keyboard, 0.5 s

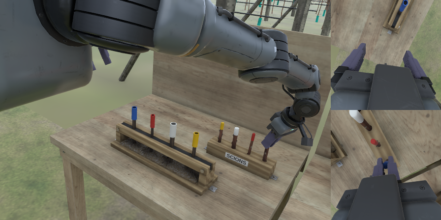R 384 501 829, -23 90 36, 85 0 53, 13. L -234 329 1062, 39 90 -16, -39 1 -92, 94. Base. Camera 627, 3 43 90, 100 -6 0

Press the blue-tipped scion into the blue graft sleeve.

R> r57 w1 x13
